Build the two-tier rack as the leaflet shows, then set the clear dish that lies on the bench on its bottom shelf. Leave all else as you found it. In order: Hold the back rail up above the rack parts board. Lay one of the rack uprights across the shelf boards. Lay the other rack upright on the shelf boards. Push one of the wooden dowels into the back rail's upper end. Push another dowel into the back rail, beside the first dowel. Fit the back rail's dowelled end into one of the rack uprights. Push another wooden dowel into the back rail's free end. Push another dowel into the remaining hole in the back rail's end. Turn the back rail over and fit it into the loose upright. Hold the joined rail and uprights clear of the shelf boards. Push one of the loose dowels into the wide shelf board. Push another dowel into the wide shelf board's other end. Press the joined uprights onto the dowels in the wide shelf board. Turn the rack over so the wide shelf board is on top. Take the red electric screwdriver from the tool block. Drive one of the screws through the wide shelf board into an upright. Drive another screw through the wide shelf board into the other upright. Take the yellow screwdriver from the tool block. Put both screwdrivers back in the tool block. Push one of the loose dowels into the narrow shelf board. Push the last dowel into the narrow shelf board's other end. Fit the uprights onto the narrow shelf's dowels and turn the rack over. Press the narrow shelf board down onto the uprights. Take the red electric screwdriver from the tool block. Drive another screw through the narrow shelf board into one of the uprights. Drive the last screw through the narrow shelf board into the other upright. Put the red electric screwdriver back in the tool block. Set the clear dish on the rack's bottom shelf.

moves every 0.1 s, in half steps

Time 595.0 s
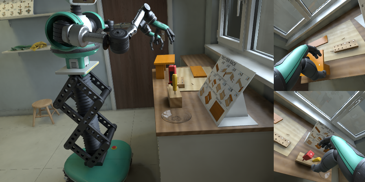C520 R541537567503600502599498483073t515503624i521591625m504591625r488591622l473593608e479521498 L536559648500600500402500482052t515487624i524419625m506420625r490460566l479461560e443512696

hold
R500500500
hold
Lt500502501i499497501m500504499
Lt500510501i497488501m499517489
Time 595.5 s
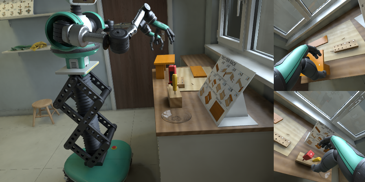C520 R541537567502600503599498483073t515503624i521591625m504591625r488591622l473593608e479520498 L536559648500600500402500482054t515489625i523417626m506423624r490460566l479461560e443512696

Lt500518501i494481500m499530472
Lt500521498i494481497m500529459
Li494488497m500515466
Lt500507498i498496498m501505480
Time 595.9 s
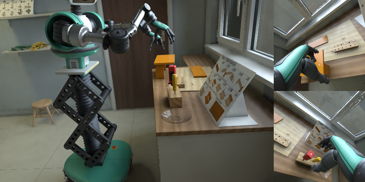C520 R541537567502600503599498483073t515503624i521591625m504591625r488591622l473593608e479520498 L536559648500600500402500482069t515510623i516397625m505455580r490460566l479461560e443512696

Li498497499m501501493
Lm501501497
hold
L503502500t500492502i500503501m500500499
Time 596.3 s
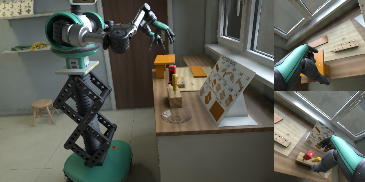C520 R541537567502600503599498483073t515503624i521591625m504591625r488591622l473593608e479520498 L536559648500600500402500482071t515512623i515395624m506456575r490460566l479461560e443512696

L522514502503502500500t500486501i500509501
L544526503508506501500t500486500i500512501
L561538505511508501500t500489495i500512497
L572544506511510501500t500490489i500511490
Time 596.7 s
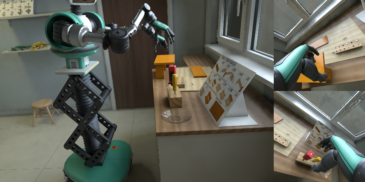C520 R541537567502600502599498483073t515503624i521591625m504591625r488591622l473593608e479520498 L546565649499600505401500486045t515494621i515412624m506456575r490460566l479461560e450519692

L577550507513510500500t501489484i501512483
L580550507514510499500t501490487i501510486
L580550507514510499500t501489493i501510493
L575548507514510499500t501490497i501510498
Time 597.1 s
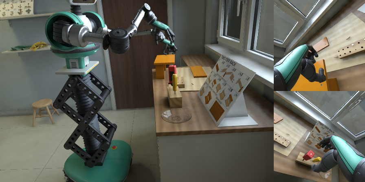C520 R541537567502600502599498483073t515503624i521591625m504591625r488591622l473593608e479520498 L563576651499599515400500494024t517480607i516427608m506456575r490460566l479461560e462529683

L569544506513510500500t501489500i501508500
L563538505512510498500t500495498i501505497m500500498r500500499l500499499
L556534506510508500500t499505500i500502500m500500499r500500501l500499500
L548530505509506498500t500502500i500503501r500500501
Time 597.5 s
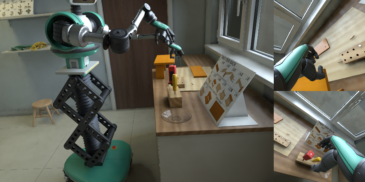C520 R541537567502600502599498483073t515503624i521591625m504591625r488591622l473593608e479520498 L576584652499597522400499500017t516476606i517433607m506456573r490460566l478461559e471533672

L528516503506504498500t500499501m500500501
L508506501
L501498502t500497499i500503499
Lt501489496i502511495m500500498r500500498l501500498
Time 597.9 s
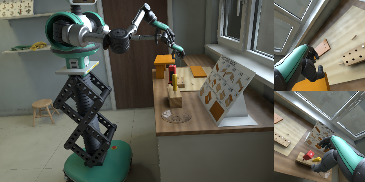C520 R541537567502600502599498483073t515503624i521591625m504591625r488591622l473593608e479520498 L578585652500597524400500501011t517472606i518437607m506456574r490460566l478460560e474534669

L498500501t501498500i500499500m500500501r500500499l501500500
R500510500e499526508 L500510500i499496501m500500501e499514498
R502526499e501558517 L500528500r500500501e501542494
R500546500e502582522 L500548500e499566493
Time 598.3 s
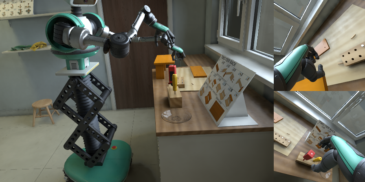C520 R541540567502600503599498483073t515503624i521591625m504591625r488591622l473593608e479526500 L578590652500597524400500501010t518471606i518435607m506456574r490460566l479461560e473538669

R503556500498500501500e502588522 L501556502501500502500e498574491
R501550502e502578519 L502550499e499568493
R500544500e504570515 L500544500e500562497
R497540500500500500500e506568513 L498538501e500560500
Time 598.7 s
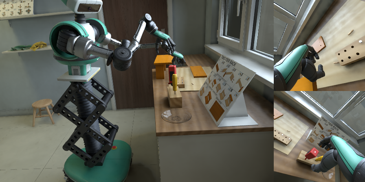C520 R541552567502600502599499484073t515503624i521591625m504591625r488591622l473593608e480543503 L579601652500597525400499501010t518471606i517435607m506456574r490460566l479461560e473552667

R497540500e505570516 L497540500e500562500
R500538500e505570519 L500538500e500562497
R500532500e506566523 L502532499e500562497
R497518500e507556525 L500516500e502554499
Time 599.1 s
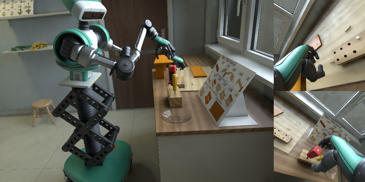C520 R541559567502600503599499483073t515503624i521591625m504591625r488591622l473593608e481558507 L579608652500597525400500502010t518471606i517435607m506456574r490460566l479461560e473566667

Re502534522 L500500500499500498500e500532497
R498496501499500498500
hold
L497502500
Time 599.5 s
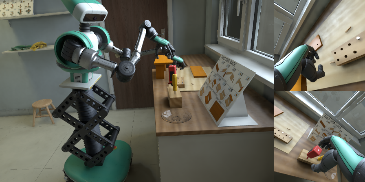C520 R540559567502600502599498483073t515503624i521591625m504591625r488591622l473593608e482562510 L578607652501597524400500502010t518471606i517435607m506456574r490460566l479461560e473570667

hold
L502510499t500499500i500501500
R500500500 L503530497501502502500t500496499i501503499m500500499r500500499l500500499
L505546496501506502500t500499500i500501500m500500499r500501500l500501500
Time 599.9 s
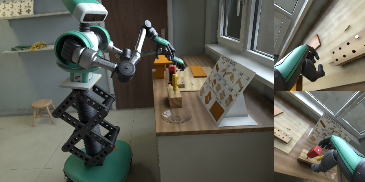C520 R541559567502600502599498483073t515503624i521591625m504591625r488591622l473593608e482562510 L579612652500597524400500503007t518469606i518437607m506456574r490460566l479461559e473570666

L505550496500506500500m500500501r500501500
L503546497m500500501r500500501
L500540500r500499500
L499532498
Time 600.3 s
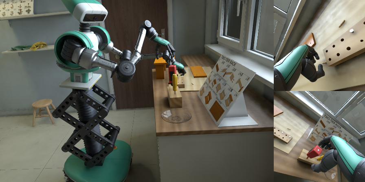C520 R541559567502600502599498483073t515503624i521591625m504591625r488591622l473593608e482562510 L580621651501597524400500505009t518470606i518436608m506457574r490460566l479461560e473573664

L499526498
L500520500
hold
hold
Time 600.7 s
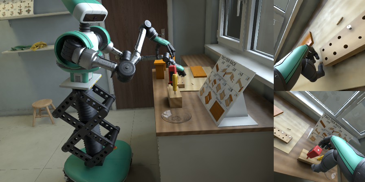C520 R541559567502600502599498483073t515503624i521591625m504591625r488591622l473593608e482562510 L580624651501597524400500505009t518470606i518436608m506457574r490460566l479461560e473574663

L499500498
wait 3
L500500500
hold
hold
L500504500500502500500
L500506500
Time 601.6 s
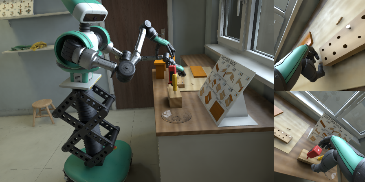C520 R541559567502600502599498483073t515503624i521591625m504591625r488591622l473593608e482562510 L580625651501597524400500505009t518470606i518436608m506457574r490460566l479461560e473574663

L500508500500502500500
L500510500
L499508498
L499506498
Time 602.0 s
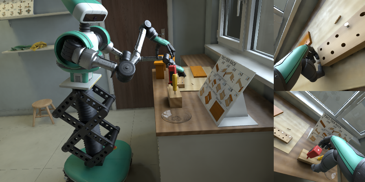C520 R541559567502600502599498483073t515503624i521591625m504591625r488591622l473593608e482562510 L580627651501597524400500506009t518470606i518436608m506457574r490460566l479461560e473574662

L500504500
hold
hold
hold
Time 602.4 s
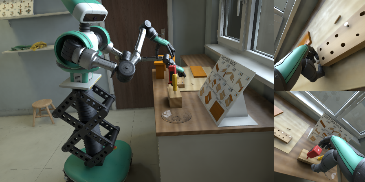C520 R541559567502600502599498483073t515503624i521591625m504591625r488591622l473593608e482562510 L580627651502597524400500506008t518470606i518436607m506457574r490460566l479461560e473574662

Li500500501
hold
hold
Lt500495500i501505500
hold
